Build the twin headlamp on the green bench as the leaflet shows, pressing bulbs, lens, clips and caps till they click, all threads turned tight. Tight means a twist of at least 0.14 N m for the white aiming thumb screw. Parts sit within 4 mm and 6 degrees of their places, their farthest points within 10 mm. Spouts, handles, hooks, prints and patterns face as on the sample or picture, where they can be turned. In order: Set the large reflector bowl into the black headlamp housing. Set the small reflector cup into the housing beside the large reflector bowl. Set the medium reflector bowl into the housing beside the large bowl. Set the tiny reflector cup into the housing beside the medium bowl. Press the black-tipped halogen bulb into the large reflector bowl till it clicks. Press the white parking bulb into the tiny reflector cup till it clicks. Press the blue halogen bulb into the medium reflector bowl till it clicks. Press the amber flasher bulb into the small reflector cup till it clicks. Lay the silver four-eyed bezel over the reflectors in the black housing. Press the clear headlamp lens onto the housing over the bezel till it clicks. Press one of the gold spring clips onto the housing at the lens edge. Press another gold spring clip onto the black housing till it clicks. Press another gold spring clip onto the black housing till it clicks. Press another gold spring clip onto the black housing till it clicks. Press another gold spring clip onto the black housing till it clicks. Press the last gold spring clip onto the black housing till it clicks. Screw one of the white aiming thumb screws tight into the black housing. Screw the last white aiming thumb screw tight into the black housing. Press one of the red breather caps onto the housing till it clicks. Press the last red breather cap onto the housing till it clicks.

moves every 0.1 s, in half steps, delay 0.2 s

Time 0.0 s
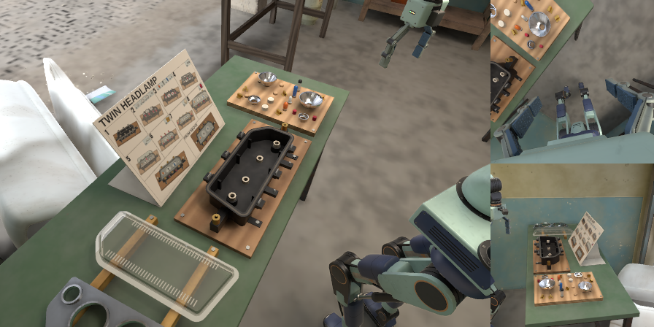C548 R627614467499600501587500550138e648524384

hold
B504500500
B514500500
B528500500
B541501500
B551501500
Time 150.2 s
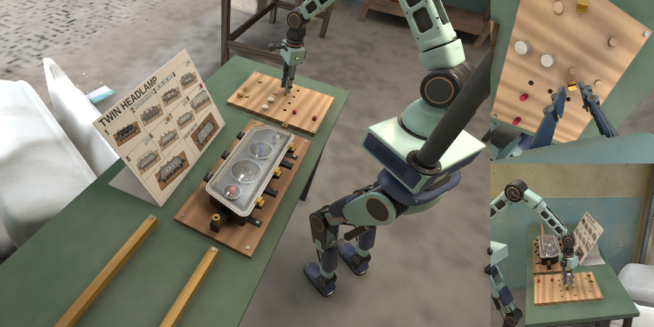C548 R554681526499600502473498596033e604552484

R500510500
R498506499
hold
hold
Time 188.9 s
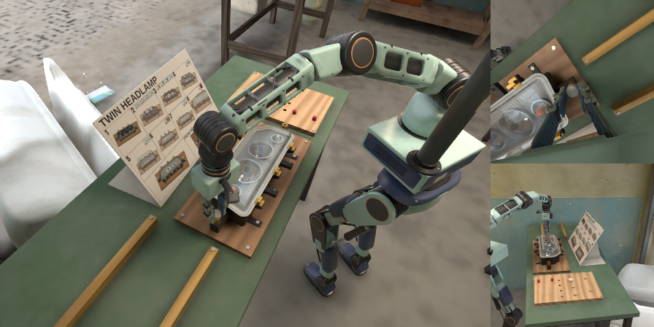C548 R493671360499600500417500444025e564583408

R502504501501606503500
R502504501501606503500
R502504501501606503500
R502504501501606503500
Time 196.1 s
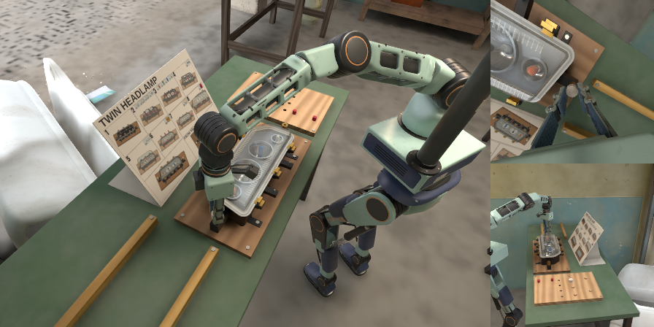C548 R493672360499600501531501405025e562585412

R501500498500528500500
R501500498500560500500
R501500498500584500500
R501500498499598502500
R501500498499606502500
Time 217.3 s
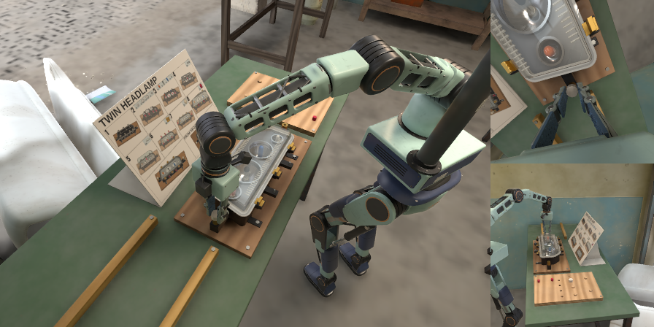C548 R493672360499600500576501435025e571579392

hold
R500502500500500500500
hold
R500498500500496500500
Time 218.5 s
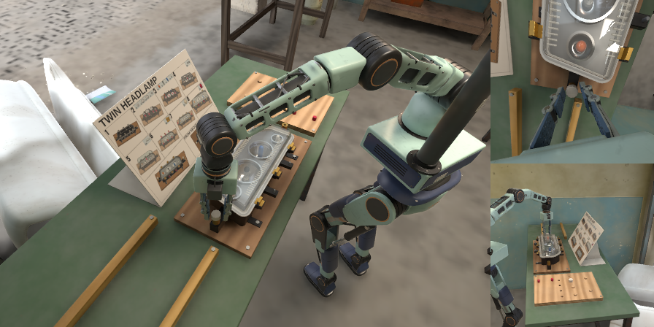C548 R493672360499600501598501519036e570579396

R500500500500394500500
R500500500500392500500
R500500500501392498500
R500500500501394498500
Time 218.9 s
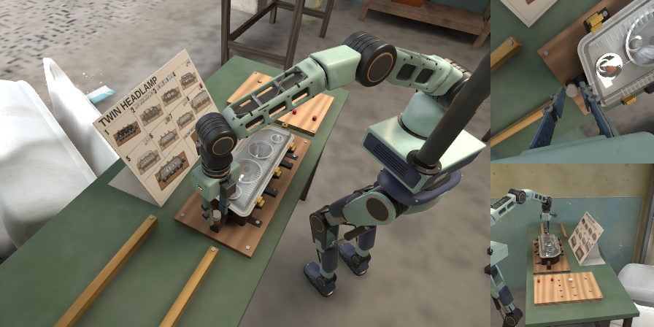C548 R493672360498600501547500588036e569579399

R501502498501394498500
R500500500501394498500
R500500500501394498500
R500500500500392500500
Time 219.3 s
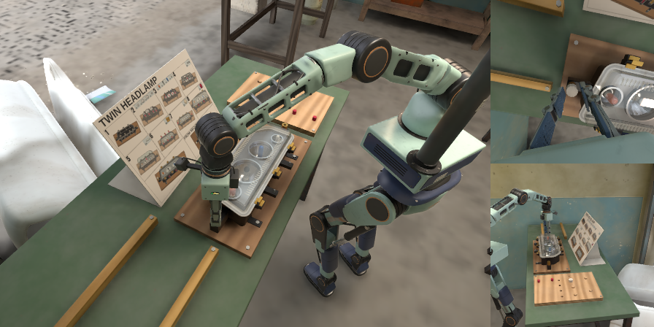C548 R493673360499600501479499598036e567580402

R500500500500394500500
R501498498501394498500
R500500500501394498500
R500500500501394498500
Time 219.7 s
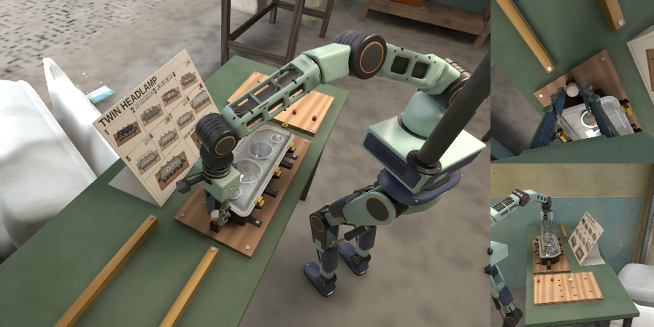C548 R493672360499600501415498553036e566581405

R500500500500392500500
R498500499500392500500
R500500500501392498500
R500500500501392498500
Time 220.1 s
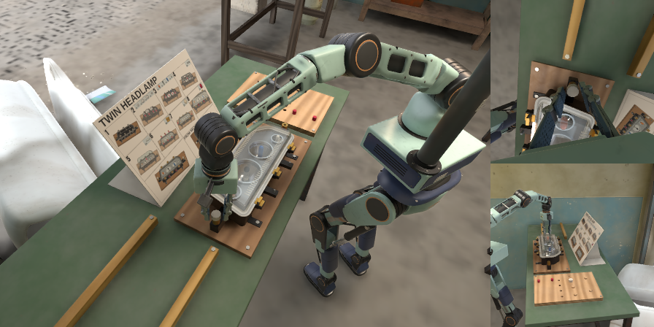C548 R493673360499600501403499476036e565582408

R500500500500394500500
R501500498500394500500
R500500500501394498500
R498500499501394498500
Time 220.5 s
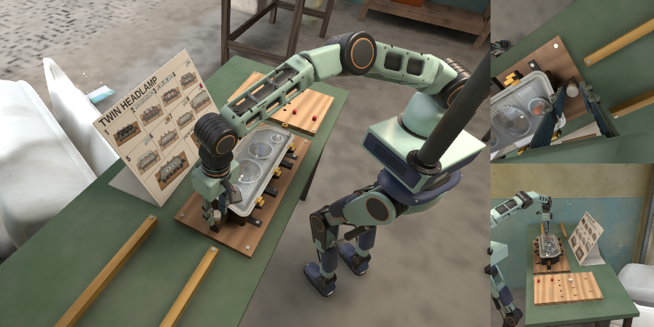C548 R493672360499600501449500414036e563584410

R500500500500408500500
R503500499500428500500
R500500500500458500500
hold
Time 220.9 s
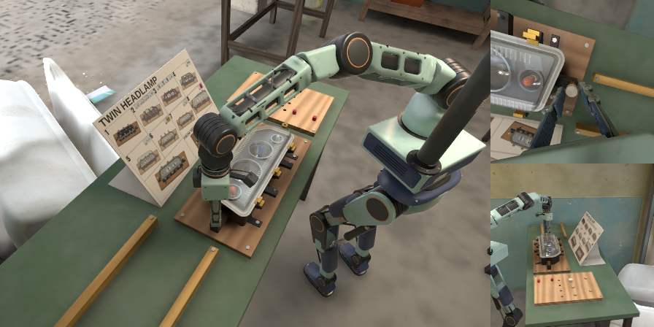C548 R493672360499600501524501403036e563585412

hold
R500500500500500500475
hold
hold
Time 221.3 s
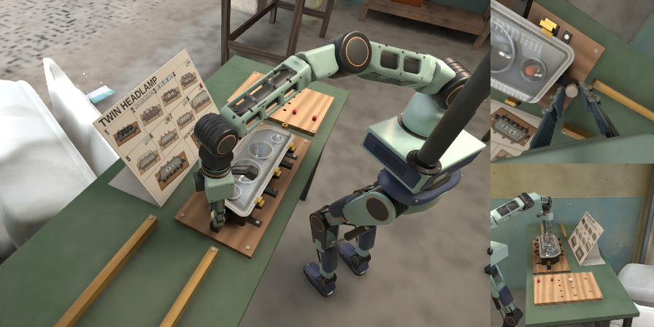C548 R493673360499600501531501405036e562585412

hold
hold
hold
hold
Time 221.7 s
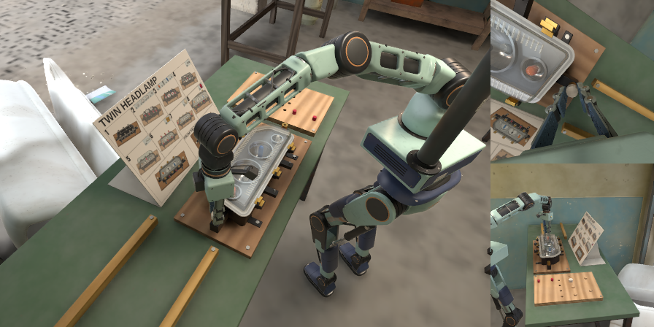C548 R493673360499600501531501405025e562585412

hold
R501498498500530500500
R501498498500562500500
R501500498499584502500
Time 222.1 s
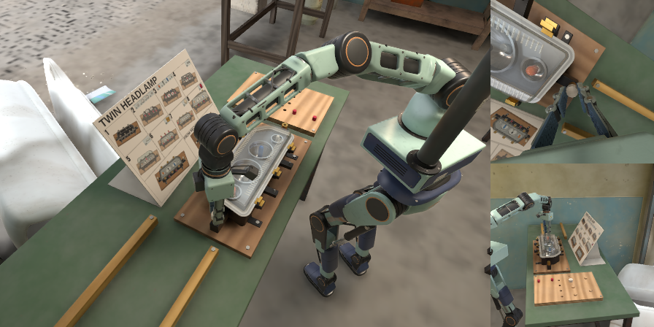C548 R493673360499600501529501404025e563585411

R501500498499598502500
R500500500497604501500
R500500500497606501500
R500500500499606502500e503494497
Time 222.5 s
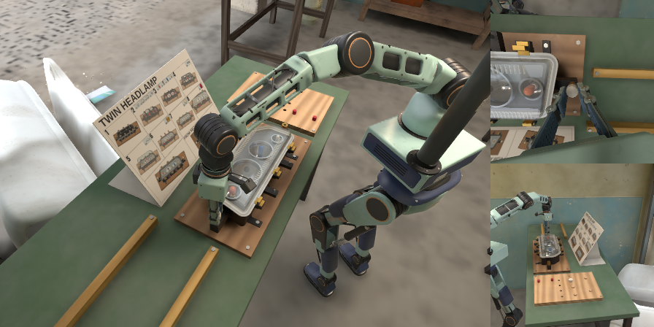C548 R493673360499600501464501407025e564584409

R500500500499608502500
R500500500499608502500
R502500501499608502500
R502500501499606504500
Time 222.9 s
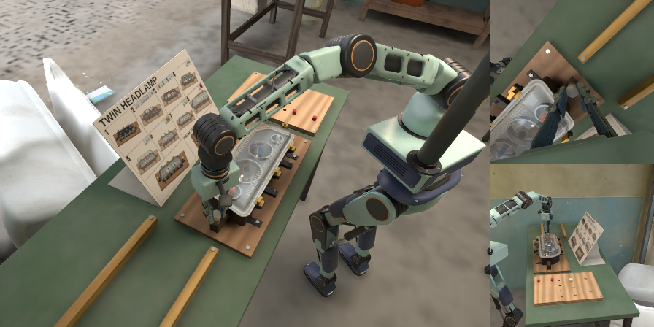C548 R493673360500600501408500461025e564583407

R502500501500608504500
R502500501501606503500
R502500501501606503500
R502500501501608503500
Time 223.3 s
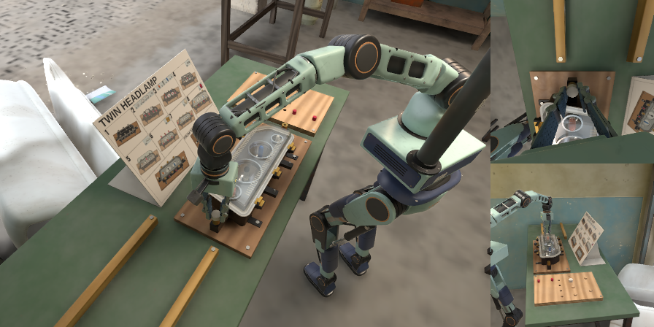C548 R493673360500600500408500539025e565582405

R502500501501606503500
R502500501503606503500
R502500501504606501500
R502500501502608501500
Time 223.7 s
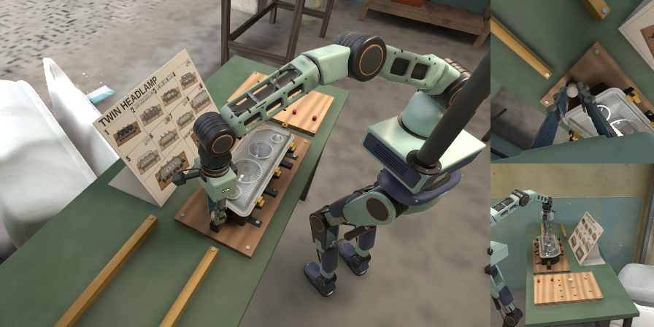C548 R492673360499600499463500593025e567580402

R502500501502608501500
R502500501502608501500
R502500501502604501500
R498500499498466499500
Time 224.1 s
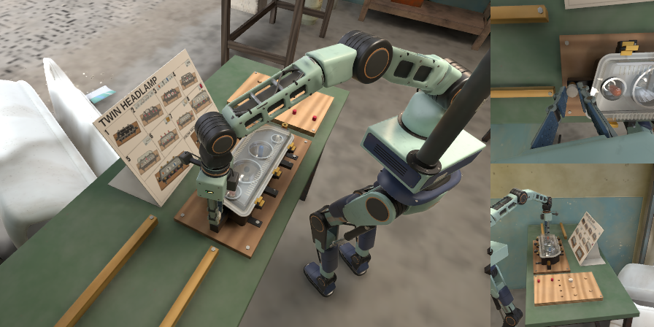C548 R493673360499600500541501591026e569579399

R495500502
hold
R495500502
hold
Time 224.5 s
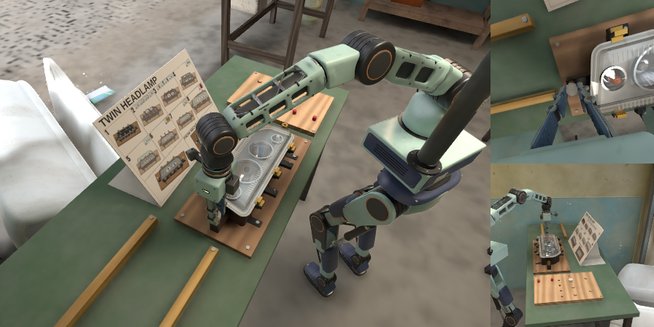C548 R493673360499600500536500593025e568579400

R495500502499506502500
R495500502499518502500
R495500502499530502500
R495500502499534502500
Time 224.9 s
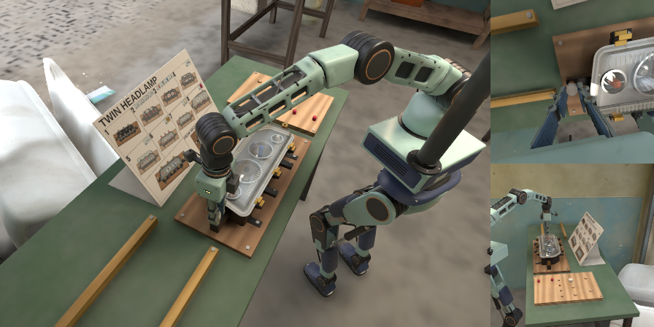C548 R493673360499600500541500591025e568579399

R495500502499530502500
hold
hold
hold
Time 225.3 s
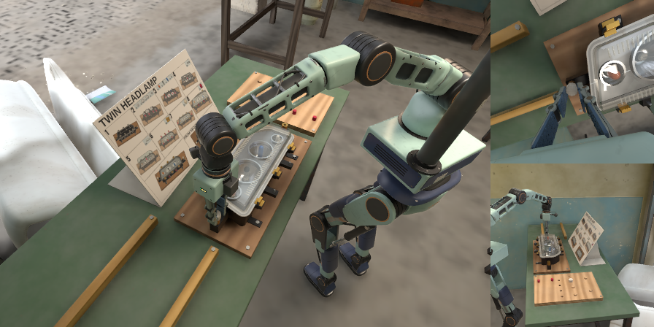C548 R493673360500600500558500582025e569579398

R494500504499508502500
R494500504499516502500
R494500504499520502500
R494500504499518502500
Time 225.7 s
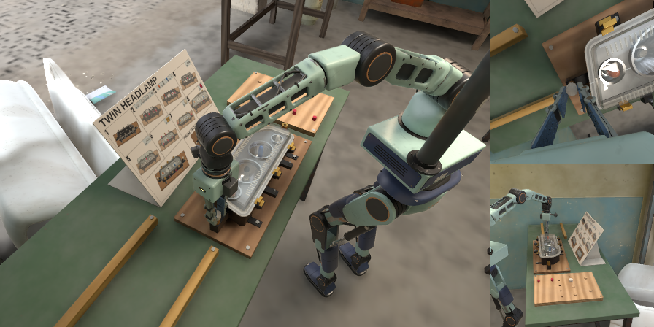C548 R493673360500600500561500579025e569579398

R496500505499510502500
hold
hold
R496500505499504502510
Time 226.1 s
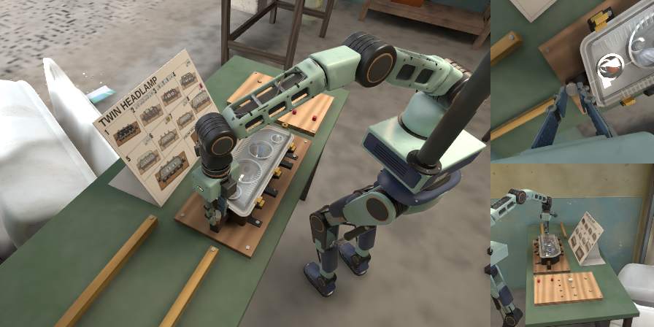C548 R493673360499600500568501574025e569579398

hold
hold
hold
hold
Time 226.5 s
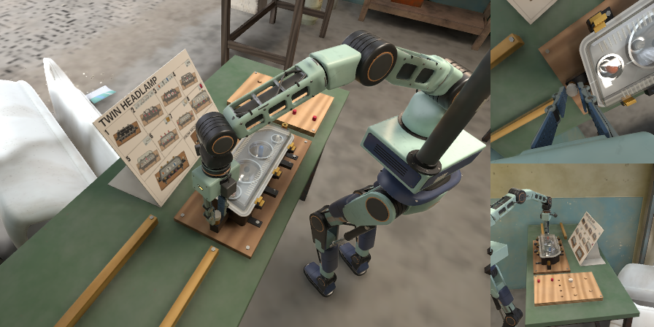C548 R493672360499600499569501573035e569578398

hold
R500500500500480500500
R500500500500460500500
R500500500500452500500
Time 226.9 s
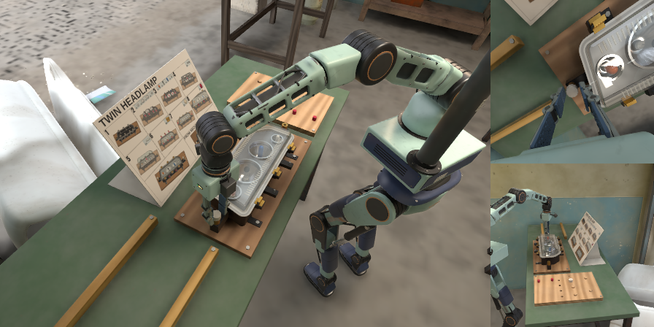C548 R493672360499600499562502579035e569578399

R500496500500454500500
R500476500500468500500
R500452504500482500500
R508438520500482500500
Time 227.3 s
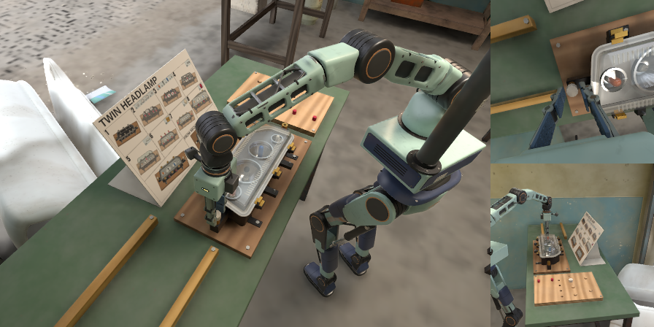C548 R493671360499600499538501592035e569578400

R515436542500474500500
R522444568501468498500
R526458584501466498508
R527474593501464498500
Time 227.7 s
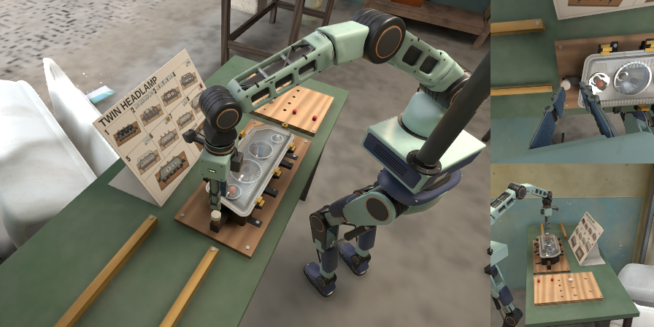C548 R495658369499600499521501598035e573565407

R530482598503462499500
R531488597501462498500
R530494598501464498500
R529498600500464500500
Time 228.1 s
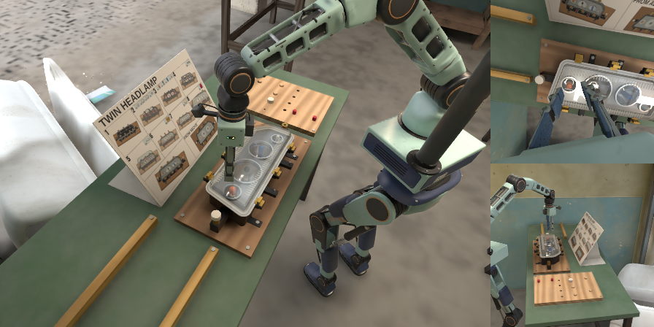C548 R502653392499600499490500599043e579552421

R530502598500462500500
R531502597501462498500
R530506598503464499500
R530508598503464499500
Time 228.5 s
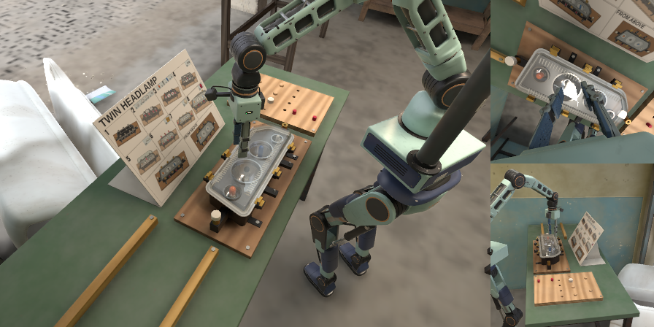C548 R508653411499600499466500594043e585545434

R530508598501464498500
R530510598501462498500
R529512600500462500500
R530514598500462500500
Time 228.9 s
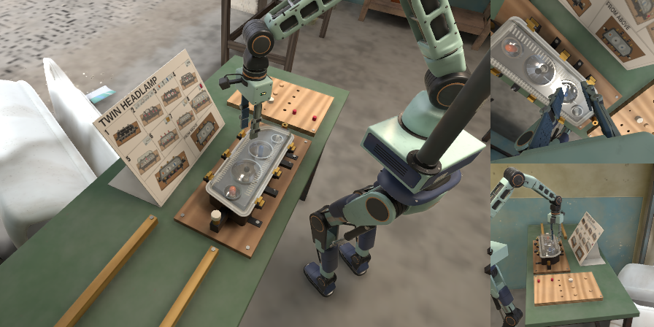C548 R515656435499600500439499579043e590542445

R530516598501462498500
R529518596501464498500
R529518596502464501500
R530520598502462501500
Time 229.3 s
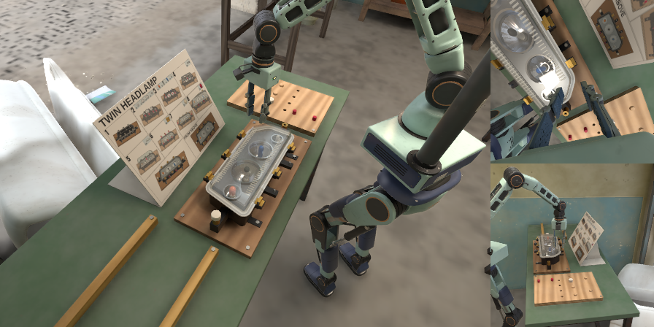C548 R521659454499600500421500562043e595541456

R528520598500462500500
R529522596501462498500
R527524595503464499500
R529526596502464501500
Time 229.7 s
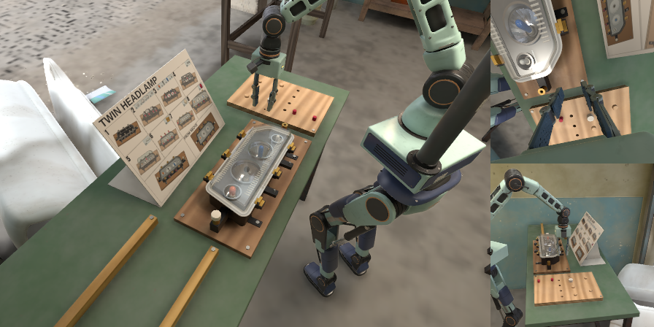C548 R527663475499600500407499537043e599543467

R527528595500462500500
R527530593500462500500
R526534591502464501500
R525540584502466501500
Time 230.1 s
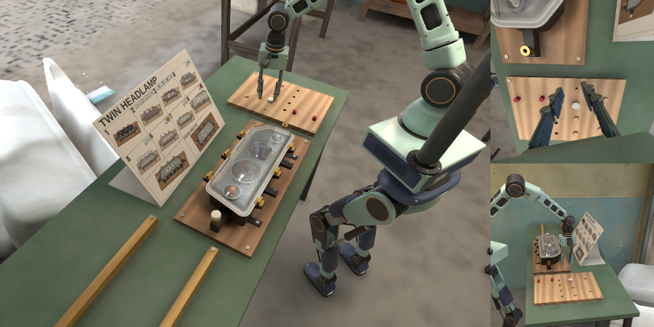C548 R534670498500600501400500507043e603548479

R521542570500470500500
R513538545500480500500
R505530521502490501500
R500516504
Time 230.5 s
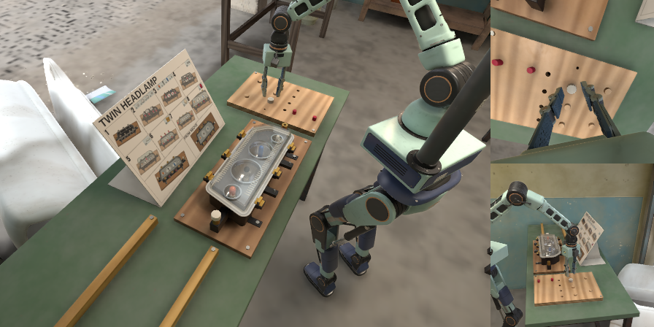C548 R538678511499600500401499489043e605555489

R500506500
hold
hold
hold
R500512500
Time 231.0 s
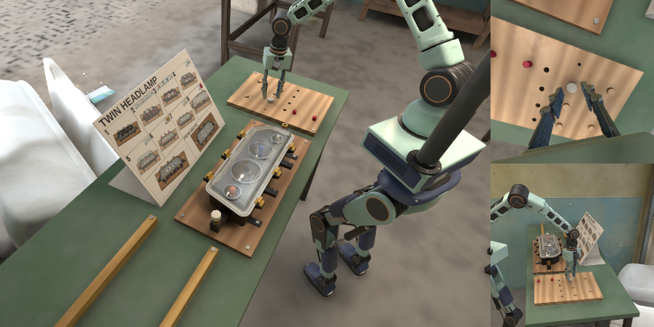C548 R538680511499600501401499488043e605556489

R500524500
R500528500
R500522500
R500514500
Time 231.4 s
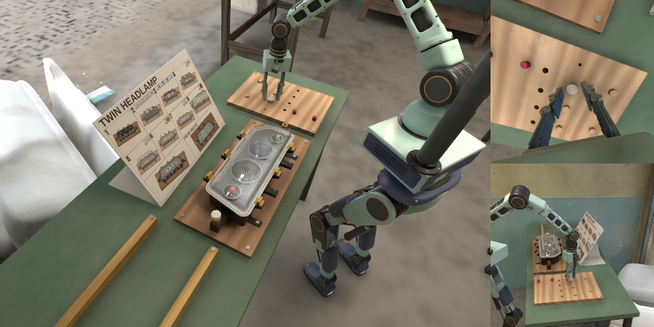C548 R538684511499600501401499488043e603558490

hold
hold
R500500500500500500468
hold
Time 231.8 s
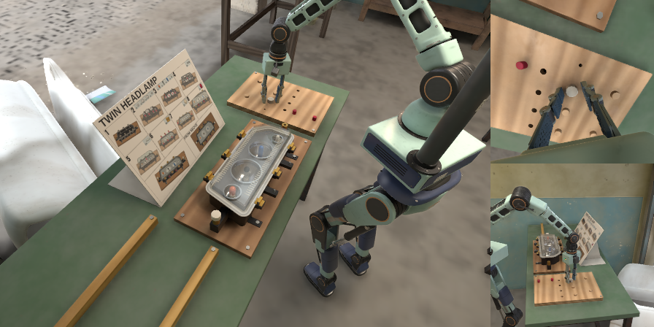C548 R538686511499600501401499488043e603559491

hold
hold
hold
hold
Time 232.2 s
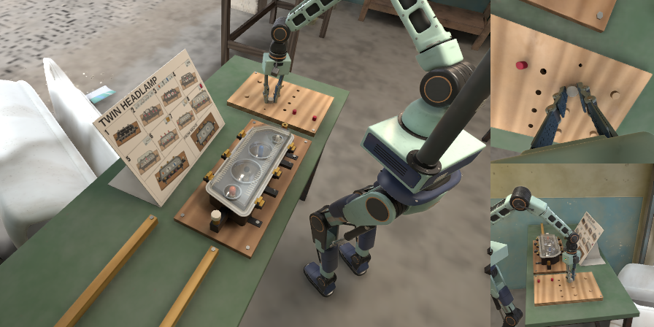C548 R538686511499600501401499488025e603559491

hold
hold
R500478500500498500500
R501456496500494500500
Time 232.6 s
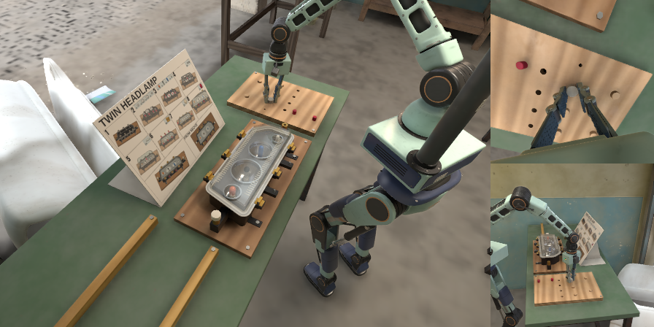C548 R538686511499600501401499488025e603559491

R503448480501486498500
R506456462501476498500
R509464446501468498500
R513468436500466500500
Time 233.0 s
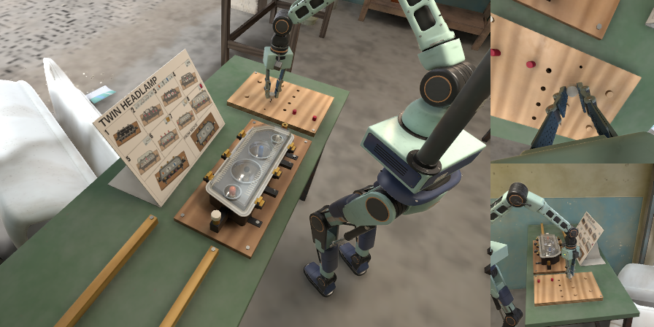C548 R538676507499600502403500477025e606553487

R512472432498464499500
R512474432499464497500
R510476431499464497500
R511478429500464500500
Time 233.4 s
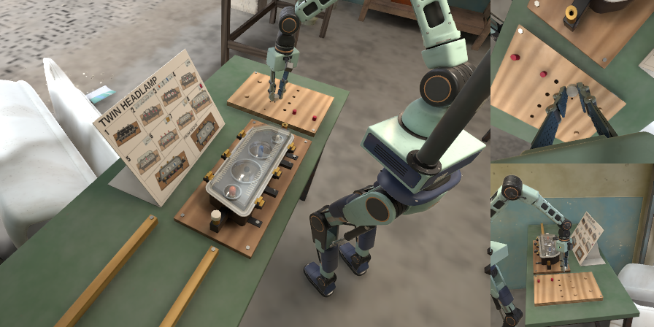C548 R541669491500600502414501449025e610546482

R513480430500464500500
R513482430499464497500
R512486428499464497500
R512490428499464497500
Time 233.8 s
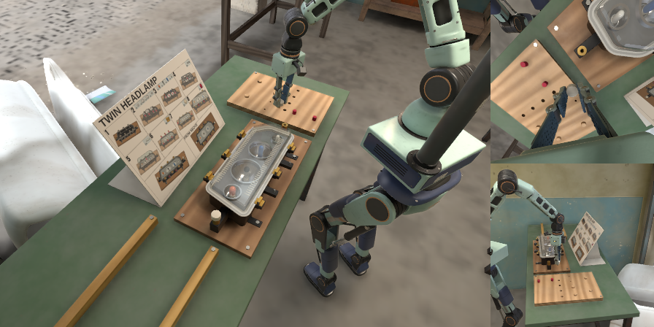C548 R544665476500600502431502428025e613540476

R512494432498466499500
R510500438498470499500
R506510455498478499500
R504516478500490500500
